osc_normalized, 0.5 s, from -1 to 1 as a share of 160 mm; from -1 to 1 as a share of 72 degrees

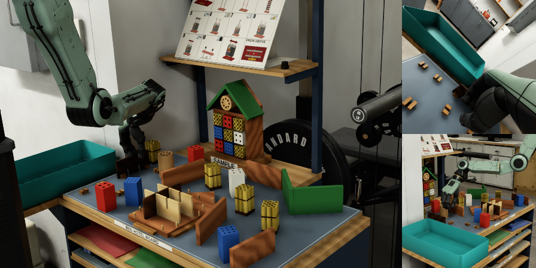R 535 331 826, 13 0 -99, -7 100 -1, 24, tips 20 35 148, 31 77 150, 9 77 150, -14 48 80. Base. Camera -470 -1147 1473, 63 71 -32, 73 -68 -6

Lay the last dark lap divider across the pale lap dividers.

[0.201, 0.509, -0.076, -0.004, -0.028, -0.018, 0.59, 0.000, 0.000, 0.000, 0.000, 0.000, 0.000, 0.000, 0.000, 0.000, 0.000, 0.000, 0.000, 0.000, 0.000, 0.000]
